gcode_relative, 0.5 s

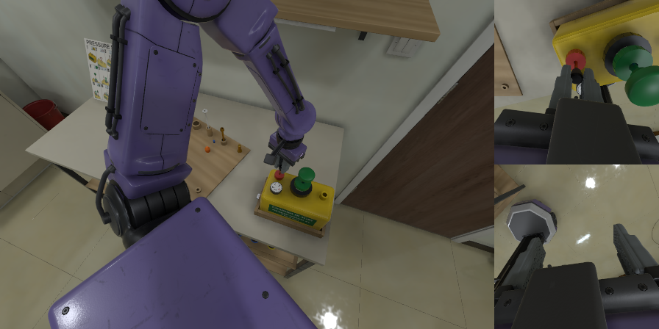R 416 -569 465, 0 0 -100, 0 -100 0, 94. L 414 241 218, 0 0 -100, -1 -100 0, 17. Base. Head 48 56. Camera 98 53 747, 37 42 -83, 74 -67 0

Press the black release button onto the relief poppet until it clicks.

T2 G91 G1 X-0.4 Y0.6 Z-11.2 A0.0 B0.0 C0.0 S11.3
